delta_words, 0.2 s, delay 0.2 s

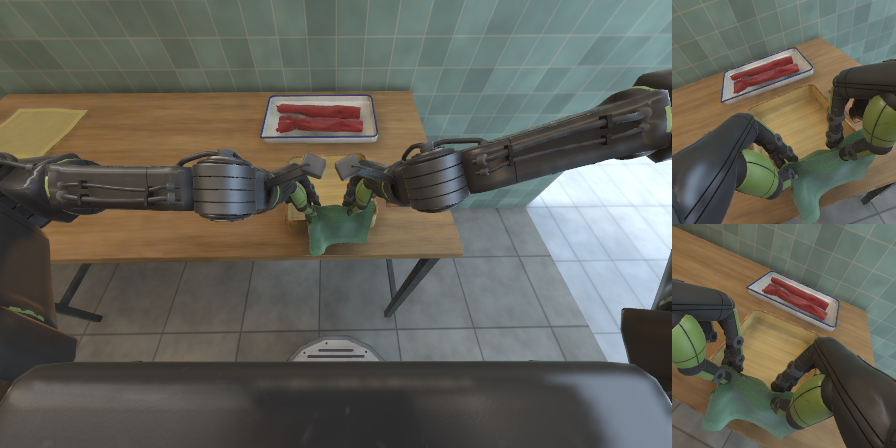R 29 396 303, -34 94 -1, -8 -1 100, 4, tips 13 30 124, 22 49 125, 6 50 125, -10 43 56, -22 42 51. L -48 395 296, 37 93 2, 6 -1 -100, 3, tips 17 -35 125, 24 -51 126, 6 -54 123, -10 -43 56, -22 -42 51. Base. Head 0 57. Camera 540, 0 84 54, 100 0 0

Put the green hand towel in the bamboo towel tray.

R left 3 down 16 away 25 tipnear 2 close 4t504521493i498488495m499493495r500500500l500500500 L left 4 down 16 away 25 tipnear 2 close 3t500478492i497511495m500503498r500500500l501501500 B500500500
